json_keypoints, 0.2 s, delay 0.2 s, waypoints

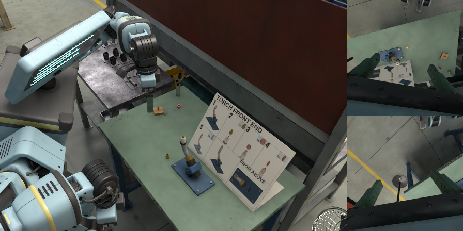R 278 -414 285, 0 0 -100, 0 100 0, 110. L 431 -28 400, 0 0 -100, 0 100 0, 110. Base. Camera 380 -844 1090, 13 71 -69, 99 -17 0
{"right": {"points": [278.2, -414.2, 405.3, 278.2, -479.1, 285.3, 278.2, -349.1, 285.3]}, "left": {"points": [431.5, -28.2, 519.9, 431.4, 36.8, 399.9, 431.5, -93.2, 399.9]}, "base": [0.0, 0.0, 0.000]}

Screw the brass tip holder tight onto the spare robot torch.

{"right": {"points": [278.0, -413.9, 405.5, 278.0, -478.9, 285.5, 278.1, -348.9, 285.5]}, "left": {"points": [432.4, -27.6, 514.9, 432.4, 37.4, 394.9, 432.4, -92.6, 395.0]}}
